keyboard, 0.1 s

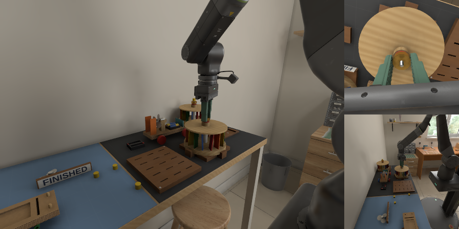R 126 186 612, 0 100 0, -50 0 -86, 29. Base. Camera 1117, 0 28 96, 100 0 0

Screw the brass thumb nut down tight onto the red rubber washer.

> z13
